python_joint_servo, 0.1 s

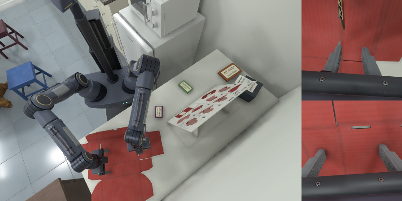R joints -5 47 16 70 -23 68 -64, 571 -76 16, 0 18 -98, -100 1 0, 99. L joints -12 37 4 81 -26 63 24, 550 127 43, 12 -1 -99, 5 100 0, 36. Torso joints 352. Base. Camera 670 210 920, -41 3 -91, 21 97 -6
right.servo_j([-0.091, 0.823, 0.278, 1.221, -0.400, 1.192, -1.109])
right.gripper.move(0.099)
left.servo_j([-0.213, 0.638, 0.076, 1.415, -0.461, 1.103, 0.411])
left.gripper.move(0.036)
torso.move(0.352)
base.move(0.000, 0.000, 0.000)

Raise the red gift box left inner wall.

right.servo_j([-0.083, 0.833, 0.273, 1.253, -0.408, 1.151, -1.110])
right.gripper.move(0.100)
left.servo_j([-0.084, 0.611, 0.111, 1.404, -0.431, 1.161, 0.291])
left.gripper.move(0.060)
torso.move(0.351)
